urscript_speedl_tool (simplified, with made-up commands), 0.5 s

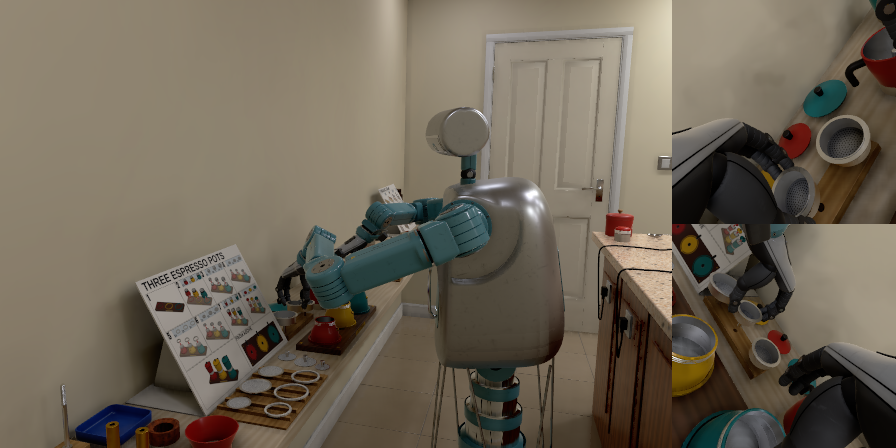R 31 431 1647, 0 100 1, -100 0 -4, 81, tips 15 -2 125, 23 94 126, 6 94 125. L -118 470 1525, 0 100 0, 81 0 -58, 49, tips 16 -14 125, 24 -78 125, 6 -78 126. Base. Camera 551, 0 16 99, 100 0 0

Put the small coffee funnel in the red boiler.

right: speedl(in_tool([0.074, 0.223, 0.040, 0.00, 0.02, 0.04]), a=5)
right: rq_move(59)
right: set_thumb([0.000, 0.005, 0.000])
right: set_index([0.002, -0.002, 0.000])
right: set_middle([0.000, -0.004, 0.000])
left: speedl(in_tool([-0.063, 0.191, -0.100, -0.01, 0.01, 0.27]), a=5)
left: rq_move(132)
left: set_thumb([0.000, -0.002, 0.000])
left: set_index([0.000, 0.000, 0.000])
left: set_middle([0.000, 0.000, 0.000])
set_base([0.000, 0.000, 0.000])
